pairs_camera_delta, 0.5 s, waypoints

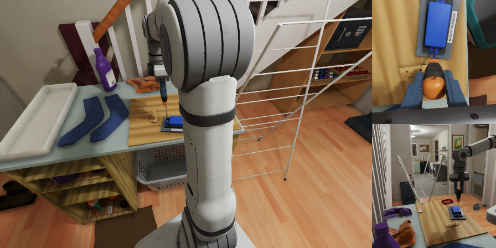R -88 -130 659, 1 71 70, 16 69 -71, 27. Camera 567, 0 -71 -70

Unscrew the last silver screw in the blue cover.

position x=+0 y=-1 z=+1 rotation rx=+0.6 ry=+44.0 rz=+42.8 grip=-10
